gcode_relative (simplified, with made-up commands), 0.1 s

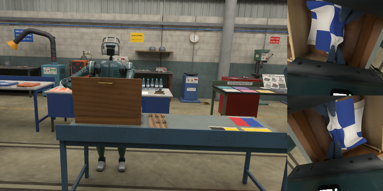R 294 -179 28, 26 12 -96, 96 -9 25, 4. L 308 -93 29, 25 -17 -95, -96 10 -27, 5. Base. Camera 2497 354 663, -98 1 -20, 1 100 3

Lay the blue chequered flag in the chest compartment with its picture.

T1 G91 G1 X0.0 Y0.0 Z0.0 A0.0 B0.0 C0.0 S25.5
T2 G91 G1 X0.1 Y0.1 Z1.0 A0.0 B0.0 C0.0 S25.7
